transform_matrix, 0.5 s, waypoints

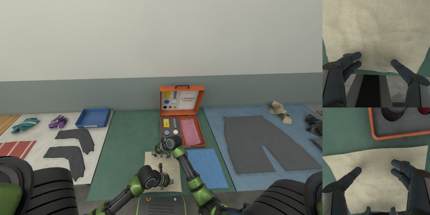R 376 12 30, 0 0 -100, 5 -100 0, 67, tips 0 -43 145, 12 42 146, -12 41 147. L 209 3 31, 0 0 -100, 6 -100 0, 67, tips 0 43 146, 12 -41 147, -12 -41 147. Base. Camera 110 4 852, 67 3 -74, 4 -100 0
right matrix: 0.999 0.054 0.002 0.376 0.054 -0.999 -0.004 0.012 0.001 0.004 -1.000 0.030; gripper: 0.067; thumb: 0.000 -0.043 0.145; index: 0.012 0.042 0.146; middle: -0.012 0.041 0.147
left matrix: 0.998 0.055 0.002 0.209 0.055 -0.998 -0.001 0.003 0.002 0.001 -1.000 0.031; gripper: 0.067; thumb: 0.000 0.043 0.146; index: 0.012 -0.041 0.147; middle: -0.012 -0.041 0.147
base: 0.000 0.000 0.000

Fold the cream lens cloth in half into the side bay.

right matrix: 0.999 0.053 0.002 0.376 0.053 -0.999 -0.004 0.012 0.001 0.004 -1.000 0.011; gripper: 0.068; middle: -0.012 0.042 0.147
left matrix: 0.998 0.055 0.000 0.207 0.055 -0.998 0.008 0.003 0.001 -0.008 -1.000 0.011; index: 0.012 -0.042 0.147; middle: -0.012 -0.042 0.147
